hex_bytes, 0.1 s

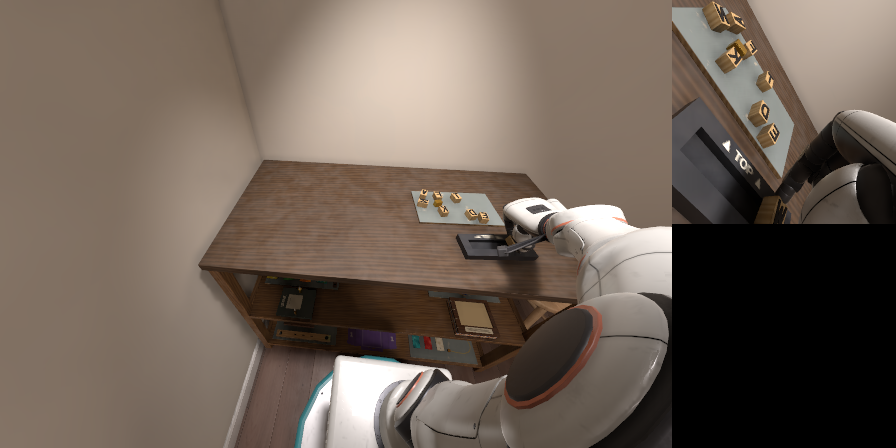R 520 498 420, 44 89 14, 2 -16 99, 16, tips 21 40 176, 22 90 178, 10 64 89, -14 60 80, -31 59 73. Base. Camera 546, 0 72 70, 100 0 0

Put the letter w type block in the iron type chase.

80680380787B8047C7FE7800800800800800800800800800800800800800800800800800800
